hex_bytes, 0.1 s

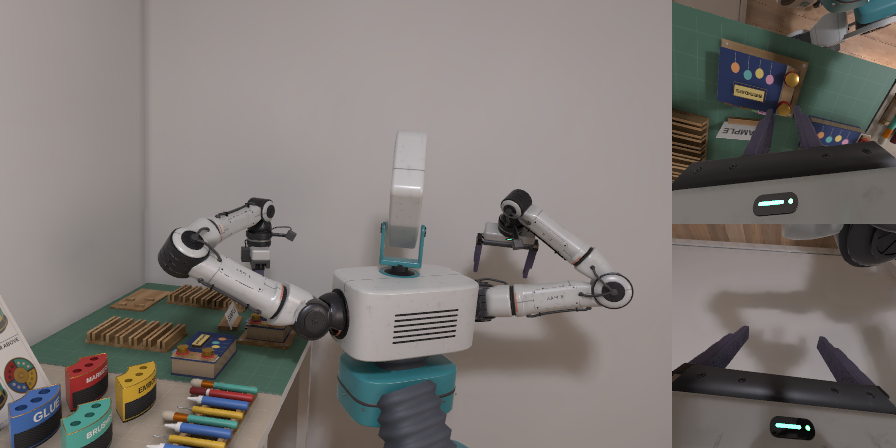R 508 354 1403, 12 82 55, -97 -1 23, 128. L -185 458 1265, 0 100 -1, 25 -1 -97, 36. Base. Camera 561, 1 17 98, 100 -6 0

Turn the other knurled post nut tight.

80080080080080080000080280380A7FE7FF72AB82800800800
